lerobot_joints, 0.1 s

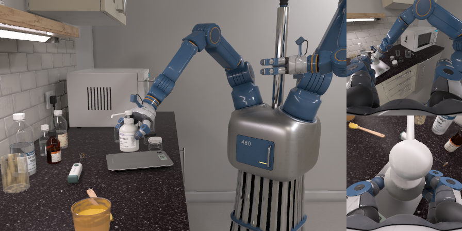R joints -16 55 -28 84 128 4 -37, 713 -184 114, 73 1 -69, 1 -100 0, 58, tips 0 -41 116, 15 39 118, -16 39 118. L joints 30 6 2 128 62 84 -50, 352 149 341, 19 -98 -7, -98 -20 1, 115, tips 0 72 116, 15 -71 117, -15 -71 117. Torso joints 257. Camera 1379 660 379, -71 -68 -19, -69 72 0
{"right_j1.pos": -16.2, "right_j2.pos": 54.8, "right_j3.pos": -28.3, "right_j4.pos": 83.9, "right_j5.pos": 128.1, "right_j6.pos": 3.7, "right_j7.pos": -37.1, "right_grip.pos": 51, "right_thumb_x.pos": 0.0, "right_thumb_y.pos": -41.4, "right_thumb_z.pos": 116.0, "right_index_x.pos": 15.0, "right_index_y.pos": 39.4, "right_index_z.pos": 117.6, "right_middle_x.pos": -15.8, "right_middle_y.pos": 39.1, "right_middle_z.pos": 117.6, "left_j1.pos": 29.6, "left_j2.pos": 6.5, "left_j3.pos": 1.6, "left_j4.pos": 128.3, "left_j5.pos": 62.3, "left_j6.pos": 83.8, "left_j7.pos": -50.2, "left_grip.pos": 100, "left_thumb_x.pos": 0.0, "left_thumb_y.pos": 72.0, "left_thumb_z.pos": 115.6, "left_index_x.pos": 15.2, "left_index_y.pos": -70.7, "left_index_z.pos": 117.3, "left_middle_x.pos": -15.2, "left_middle_y.pos": -70.7, "left_middle_z.pos": 117.3, "t1.pos": 256.6}

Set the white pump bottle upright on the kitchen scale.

{"right_j1.pos": -18.5, "right_j2.pos": 56.6, "right_j3.pos": -30.2, "right_j4.pos": 84.3, "right_j5.pos": 138.9, "right_j6.pos": 4.7, "right_j7.pos": -45.4, "right_grip.pos": 38, "right_thumb_x.pos": 0.0, "right_thumb_y.pos": -30.5, "right_thumb_z.pos": 114.0, "right_index_x.pos": 15.2, "right_index_y.pos": 30.6, "right_index_z.pos": 115.7, "right_middle_x.pos": -15.5, "right_middle_y.pos": 30.3, "right_middle_z.pos": 115.7, "left_j1.pos": 29.5, "left_j2.pos": 6.4, "left_j3.pos": 1.6, "left_j4.pos": 128.4, "left_j5.pos": 62.3, "left_j6.pos": 83.8, "left_j7.pos": -50.2, "left_grip.pos": 100, "left_thumb_x.pos": 0.0, "left_thumb_y.pos": 72.0, "left_thumb_z.pos": 115.6, "left_index_x.pos": 15.2, "left_index_y.pos": -70.7, "left_index_z.pos": 117.3, "left_middle_x.pos": -15.2, "left_middle_y.pos": -70.7, "left_middle_z.pos": 117.3, "t1.pos": 256.5}
